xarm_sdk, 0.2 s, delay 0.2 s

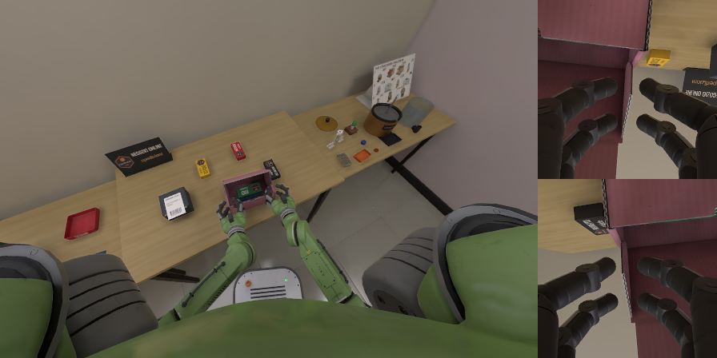R 465 -61 942, 87 22 -43, -21 97 8, 18, tips 18 -17 146, 18 17 146, -18 17 147, -18 -17 146. L 414 130 941, 87 24 -43, -30 95 -8, 18, tips 18 17 146, 18 -17 146, -18 -17 147, -18 17 147. Base. Camera 99 -6 1640, 52 -5 -85, -9 -100 0
right.set_servo_cartesian([465.1, -61.4, 941.6, 169.8, 64.0, -177.1])
right.set_gripper_position(119)
right.move_thumb(18.4, -16.9, 146.0)
right.move_index(18.4, 16.8, 146.2)
right.move_middle(-18.4, 16.7, 146.5)
right.move_ring(-18.4, -16.9, 146.4)
left.set_servo_cartesian([413.9, 129.5, 941.3, -169.7, 64.0, -153.1])
left.set_gripper_position(120)
left.move_thumb(18.3, 17.3, 146.5)
left.move_index(18.4, -16.6, 146.1)
left.move_middle(-18.4, -16.5, 146.8)
left.move_ring(-18.4, 16.7, 146.6)
base.move(0.0, 0.0, 0.0)

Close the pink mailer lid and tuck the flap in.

right.set_servo_cartesian([460.5, -53.9, 945.6, 177.0, 63.8, -169.1])
right.set_gripper_position(68)
right.move_thumb(18.3, -13.9, 146.0)
right.move_index(18.4, 12.8, 146.2)
right.move_middle(-18.4, 12.2, 146.5)
right.move_ring(-18.4, -12.9, 146.4)
left.set_servo_cartesian([406.1, 119.7, 960.0, -170.6, 61.5, -154.2])
left.set_gripper_position(57)
left.move_thumb(18.3, 11.8, 146.5)
left.move_index(18.4, -11.9, 146.8)
left.move_middle(-18.4, -11.0, 146.8)
left.move_ring(-18.4, 11.7, 146.6)
base.move(0.1, -0.1, 0.0)
